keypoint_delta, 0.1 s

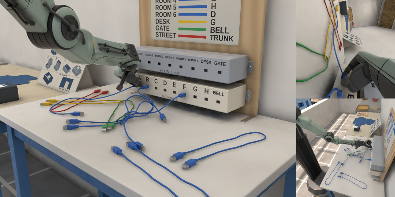R -54 290 1250, 49 63 60, -69 -14 71, 0, tips 18 42 148, 22 69 150, 8 54 76, -13 52 67. Base. Camera 366, 0 27 96, 100 2 0

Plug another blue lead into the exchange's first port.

R507501504499500502498500502t506538483i506463481m500500499r500499500 B500500500
